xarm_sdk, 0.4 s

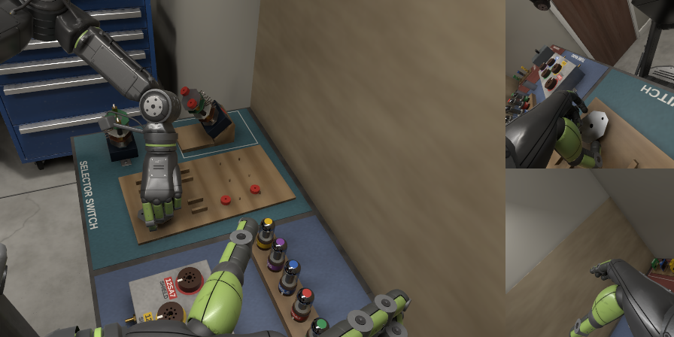R 448 -293 436, 82 55 -14, 57 -82 6, 96, tips 15 -12 123, 21 106 124, 4 106 125, -13 107 122, -28 104 102. L 395 139 22, 0 0 -100, 29 96 0, 36, tips 15 -11 112, 15 -82 113, 7 -43 74, -10 -41 66, -22 -39 60. Base. Camera 328 -418 684, 32 65 -69, 92 -37 9
right.set_servo_cartesian([448.1, -293.1, 436.1, 157.9, -81.5, 56.3])
right.set_gripper_position(850)
right.move_thumb(14.9, -12.0, 123.1)
right.move_index(21.1, 105.6, 124.2)
right.move_middle(3.9, 106.3, 125.3)
right.move_ring(-12.5, 106.7, 121.6)
right.move_little(-28.2, 104.4, 102.2)
left.set_servo_cartesian([395.1, 138.7, 21.9, 179.8, -0.2, 163.2])
left.set_gripper_position(323)
left.move_thumb(15.3, -11.3, 112.2)
left.move_index(15.3, -82.2, 113.1)
left.move_middle(6.6, -43.3, 74.4)
left.move_ring(-9.9, -40.6, 66.2)
left.move_little(-21.6, -39.1, 59.8)
base.move(0.0, 0.0, 0.0)

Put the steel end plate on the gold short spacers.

right.set_servo_cartesian([448.0, -292.9, 436.1, 157.5, -81.5, 56.7])
left.set_servo_cartesian([395.2, 138.5, 16.0, 179.8, -0.1, 163.2])
left.set_gripper_position(327)
left.move_thumb(14.5, -10.8, 112.9)
left.move_index(15.0, -81.8, 113.8)
left.move_middle(6.6, -43.3, 74.5)
left.move_ring(-9.9, -40.9, 66.2)
left.move_little(-21.3, -38.9, 60.3)
base.move(0.0, 0.1, 0.0)
